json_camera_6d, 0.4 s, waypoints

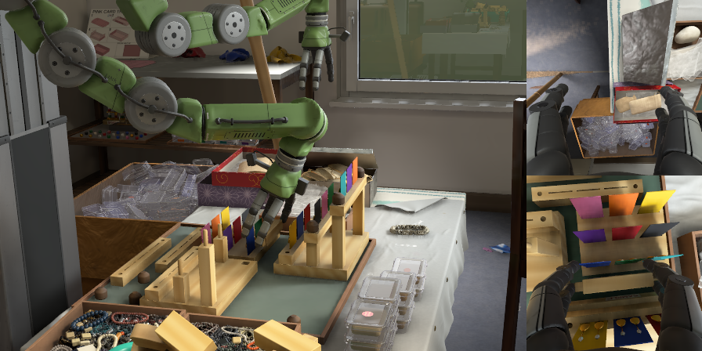R 4 104 1638, -32 85 43, 39 -30 87, 92, tips 18 -58 149, 18 50 150, -18 67 147, -18 -69 147. L 146 -256 2099, 3 96 27, -35 26 -90, 126, tips 18 74 147, 18 -74 147, -18 -74 147, -18 74 147. Base. Camera 621, -3 -96 -27
{"right": {"position": [0.004, 0.104, 1.638], "rotation": [-0.865, -0.443, 0.234, 0.389, -0.297, 0.872], "gripper": 0.092, "thumb": [0.018, -0.058, 0.149], "index": [0.018, 0.050, 0.150], "middle": [-0.018, 0.067, 0.147], "ring": [-0.018, -0.069, 0.147]}, "left": {"position": [0.146, -0.256, 2.099], "rotation": [0.937, 0.069, -0.341, -0.347, 0.262, -0.900], "gripper": 0.126, "thumb": [0.018, 0.074, 0.147], "index": [0.018, -0.074, 0.147], "middle": [-0.018, -0.074, 0.147], "ring": [-0.018, 0.074, 0.147]}, "base": [0.000, 0.000, 0.000]}

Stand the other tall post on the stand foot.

{"right": {"position": [0.004, 0.103, 1.635], "rotation": [-0.864, -0.446, 0.233, 0.389, -0.296, 0.873], "gripper": 0.114, "thumb": [0.018, -0.065, 0.146], "index": [0.018, 0.065, 0.147], "middle": [-0.018, 0.064, 0.147], "ring": [-0.018, -0.063, 0.147]}, "left": {"position": [0.147, -0.256, 2.099], "rotation": [0.937, 0.068, -0.341, -0.347, 0.263, -0.900], "gripper": 0.126, "thumb": [0.018, 0.074, 0.147], "index": [0.018, -0.074, 0.147], "middle": [-0.018, -0.074, 0.147], "ring": [-0.018, 0.074, 0.147]}, "base": [0.000, 0.000, 0.000]}
